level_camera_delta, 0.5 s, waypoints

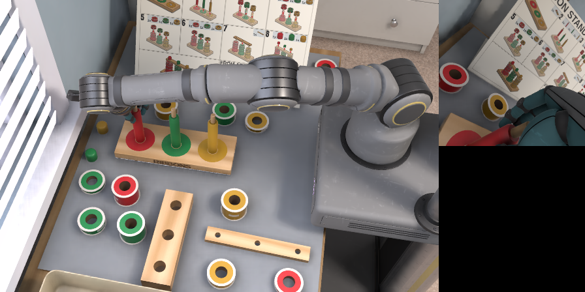R -165 956 733, -1 100 0, 50 0 87, 15, tips 11 24 104, 20 52 105, 5 52 105. Base. Camera 1848, 1 83 56, 100 -2 0

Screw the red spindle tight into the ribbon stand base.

R499500500495469486511t500493500i500507500m501508500 B500500500
